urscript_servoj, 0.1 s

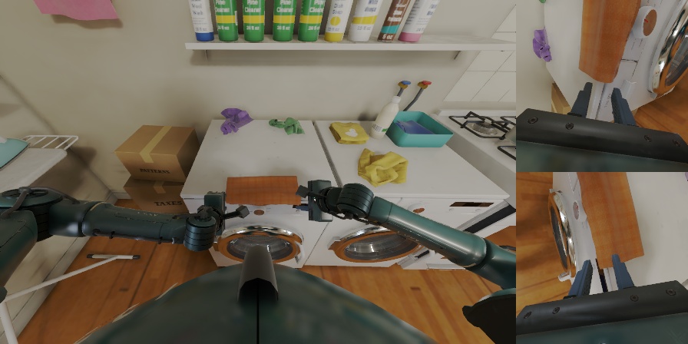R joints 32 52 -56 124 -145 59 150, 447 -140 888, 54 35 -76, 82 -3 57, 33. L joints 64 40 -105 124 1 -82 10, 445 116 881, 79 -3 -61, -61 2 -79, 33. Torso joints 427. Base. Head 0 45. Camera 111 0 1358, 71 0 -71, 0 -100 0
servoj([0.5666, 0.9074, -0.9826, 2.1566, -2.5372, 1.0302, 2.6175]) # right
rq_move(177) # right
servoj([1.1109, 0.6926, -1.8319, 2.1718, 0.0216, -1.4299, 0.1791]) # left
rq_move(178) # left
set_torso([0.427])
set_base([0.000, 0.000, 0.0000])
set_head([-0.0004, 0.7844])

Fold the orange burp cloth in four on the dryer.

servoj([0.5983, 0.9535, -0.9886, 2.2093, -2.4519, 1.0560, 2.6330]) # right
rq_move(173) # right
servoj([1.1933, 0.8445, -1.8132, 2.2814, 0.1381, -1.3414, 0.0838]) # left
rq_move(175) # left
